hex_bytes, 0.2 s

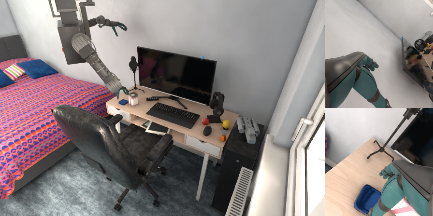R -393 943 1667, -1 100 0, 52 0 85, 96, tips 15 -13 123, 21 106 124, 4 106 126, -12 107 122. L -404 418 2008, 55 83 11, -82 51 26, 96, tips 15 12 123, 21 -106 124, 4 -106 125, -13 -107 122. Base. Camera 1023, 0 55 84, 100 -1 0

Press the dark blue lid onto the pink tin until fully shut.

7FC7F9984800800800000800800800800800800800800800800800800800800800800800800000800800800800800800800800800800800800800800800
